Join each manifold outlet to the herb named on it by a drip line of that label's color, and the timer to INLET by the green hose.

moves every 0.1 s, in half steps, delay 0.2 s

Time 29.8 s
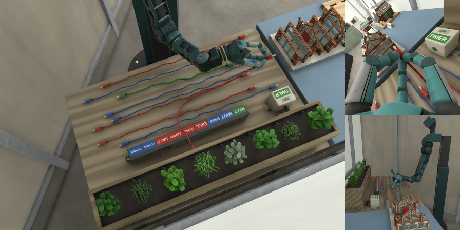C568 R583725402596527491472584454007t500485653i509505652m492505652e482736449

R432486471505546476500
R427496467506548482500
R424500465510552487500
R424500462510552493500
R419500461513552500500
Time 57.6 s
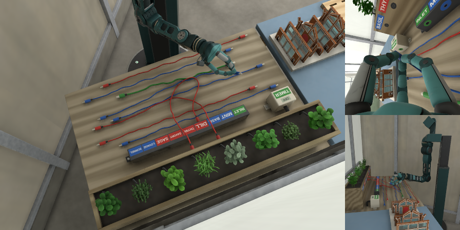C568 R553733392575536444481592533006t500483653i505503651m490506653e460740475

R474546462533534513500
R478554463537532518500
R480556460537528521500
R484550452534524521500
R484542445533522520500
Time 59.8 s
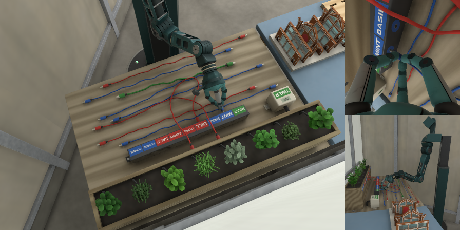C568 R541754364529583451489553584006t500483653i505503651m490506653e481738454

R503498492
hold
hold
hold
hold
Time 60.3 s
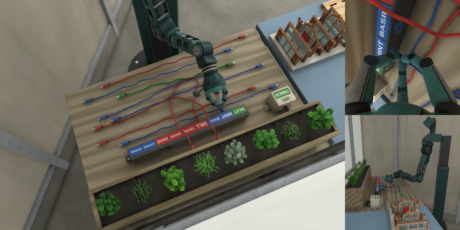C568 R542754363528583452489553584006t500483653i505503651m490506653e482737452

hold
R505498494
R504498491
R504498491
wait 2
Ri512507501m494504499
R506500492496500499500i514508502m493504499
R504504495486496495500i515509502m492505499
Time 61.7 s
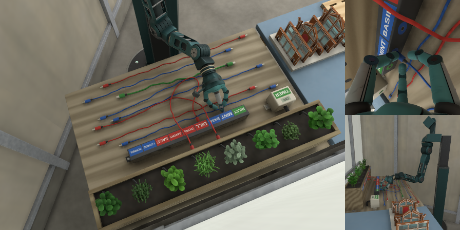C568 R542755362534576445488562578023t500482653i519511652m482510652e477739457

hold
Rm501499500
Ri490494499m509495500
Ri486492495m515491495
hold
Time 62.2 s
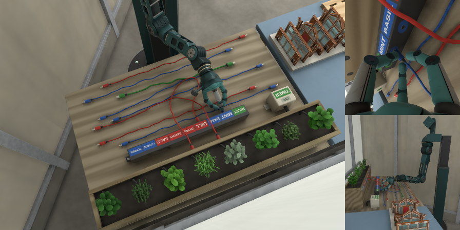C568 R542755363539568438487570570019t500482653i515509652m484509653e475739460

Ri489493493m514492491
Ri484491489m520488485
Rm521488484
Rt500501499
Rt500502499m520489485
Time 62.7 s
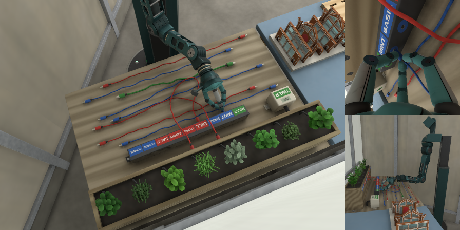C568 R542755363539568439487570570009t500482653i508505651m491505652e474739460

hold
hold
R502496491
R504492485
R505492481498500499500
R507496478
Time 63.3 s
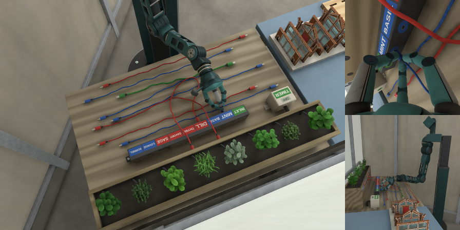C568 R542755363539569439487570570008t500482652i508505651m491505651e475739459

R508496473
R507496470
R509496472
hold
R504494488
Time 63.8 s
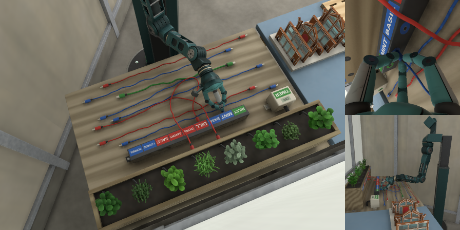C568 R543755362539569439487570571008t500483652i508505650m491505650e476739458

R500494500
R499496504
R498496506
R498496506
hold
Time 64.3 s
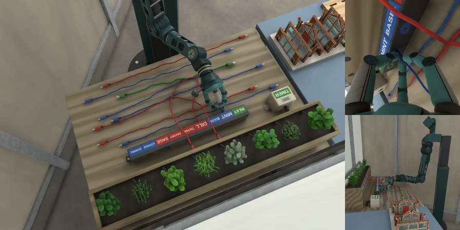C568 R543755362539568438488570570008t500482652i508505651m491505651e475739459

R499496504
hold
Rt500501500i504502500m499500499
R501496498i508505502m492505502
R502494494i509505502m491505502
R500492497m492505502
R496488505i501501500m498501501
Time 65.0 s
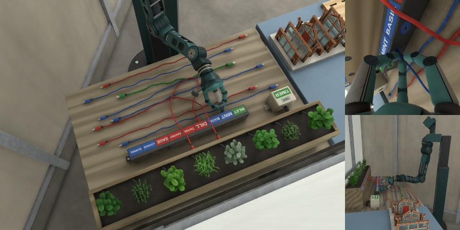C568 R543755362539568438488571570012t500483652i512507651m490506651e475739459

R489474517494500505500t500499500i499499500m501499500
R479456524483500512500
R460442522465502529500
R444436510450506542500
R434444497445508556500
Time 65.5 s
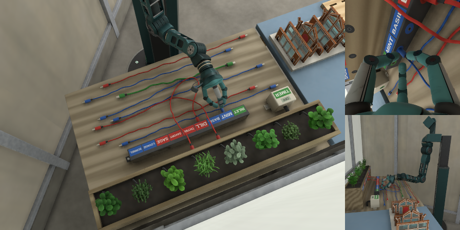C568 R541749364537566435485574566019t500483652i516509653m484509653e474740461

R432454491447510563500
R433462489452512566500
R440464489455512569500
R445468493458512571500
R449468494461512574500
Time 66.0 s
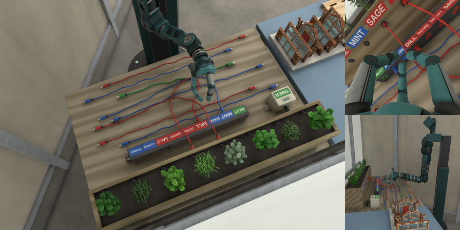C568 R524735363505541409450580533019t500482652i516509653m485509652e468740468

R454470498465514576500
R458470498467514576500
R465474503467514576500
R468474503469514577500
R474474505470514575500
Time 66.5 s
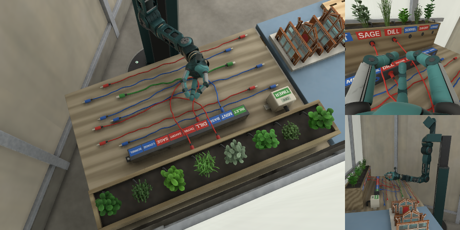C568 R512726362481506402414546519019t500482652i516509653m485509652e464740471

R475476506470514575500
R478478509471514578500
R483480509471514574500
R488484509477512560500
R492490507483510545500
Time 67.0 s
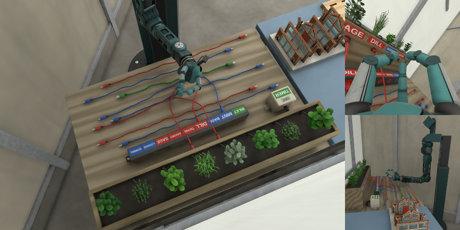C568 R504718363481461410406482528019t500482652i516509653m485509652e462740475

R495490506485508536500
R496490505486508535500
R494490508480510545500
R494492511474512561500
R495494514468514571500e503500512
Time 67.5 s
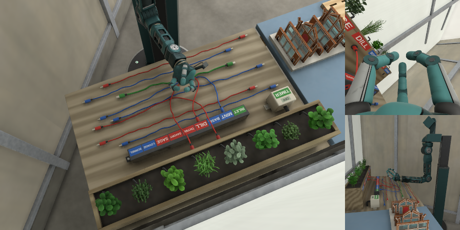C568 R502714366495441420423451541019t500482652i516509653m485509652e461740478

R495498514467514576500
R498500516464518583500
R499512517462518592500
R500510513467516586500
R500514510471516578500
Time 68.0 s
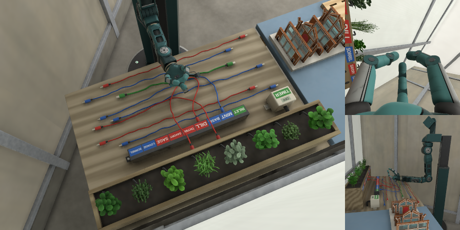C568 R502712369525428435464431562019t500482652i516509653m485509652e462740481

R498522506473514578500
R496528502475514579500
R491532498479514580500
R489536494481514581500
R484540491485512582500
